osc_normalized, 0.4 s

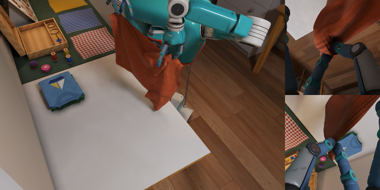R 320 -82 427, 1 -1 -100, 97 -24 2, 0, tips 0 -4 124, 75 0 122, 0 8 128, -81 0 120. L 390 210 360, 0 0 -100, -24 -97 0, 2, tips 0 8 123, 75 0 122, 0 -7 123, -76 0 122. Base. Camera 1077 497 982, -55 -34 -76, -53 85 0

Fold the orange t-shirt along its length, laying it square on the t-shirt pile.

[-0.365, 0.213, -0.007, 0.002, -0.001, -0.271, 1.00, 0.000, 0.000, 0.000, 0.000, 0.000, 0.000, 0.000, 0.000, 0.000, 0.000, 0.000, 0.000, -0.091, 0.113, -0.008, -0.002, 0.001, -0.290, 1.00, 0.000, 0.000, 0.000, 0.000, 0.000, 0.000, 0.000, 0.000, 0.000, 0.000, 0.000, 0.000, 0.000, 0.000, 0.000]
